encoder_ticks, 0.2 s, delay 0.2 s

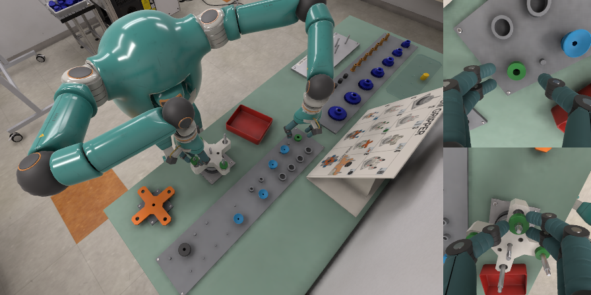R joints 121 57 -72 117 -76 92 63, 417 -72 128, 0 0 -100, -91 -41 0, 20, tips 0 -19 145, 12 19 146, -12 19 146. L joints 117 84 -93 104 -80 76 -72, 514 311 46, 1 0 -100, -43 -90 0, 54, tips 0 36 146, 12 -35 147, -12 -35 146. Torso joints 374. Base. Camera 745 -158 756, -43 25 -87, 57 82 -5
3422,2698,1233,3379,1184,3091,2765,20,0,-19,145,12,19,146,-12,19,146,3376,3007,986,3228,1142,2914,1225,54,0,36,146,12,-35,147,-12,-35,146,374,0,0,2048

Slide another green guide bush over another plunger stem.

3410,2696,1227,3384,1169,3082,2768,5,0,-13,144,12,15,145,-12,14,145,3376,3007,986,3229,1142,2914,1225,55,0,36,146,12,-35,147,-12,-35,146,374,0,0,2048
